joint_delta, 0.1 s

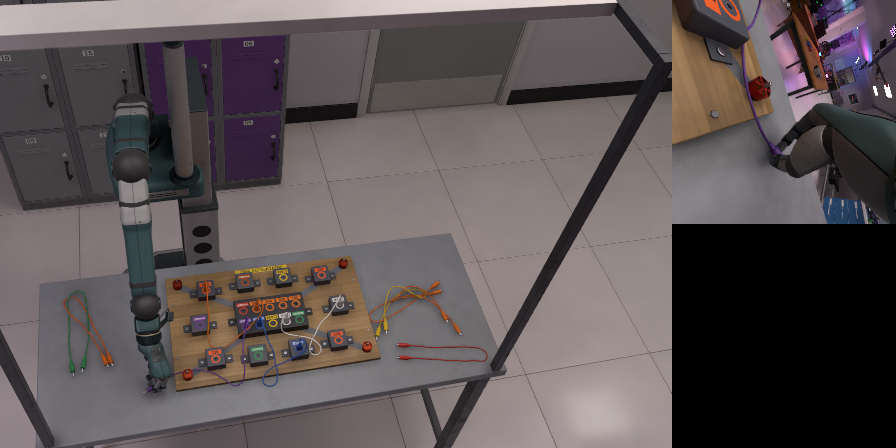R joints -87 66 77 -7 -32, 104 701 15, 33 16 -93, -37 93 3, 0, tips 15 36 124, 16 58 124, 7 44 63. Torso joints 744. Base. Camera 23 1654 1846, -23 -60 -77, -96 25 10

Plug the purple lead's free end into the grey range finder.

R501506512445414499t501509498i501493498m500501499 B500500500
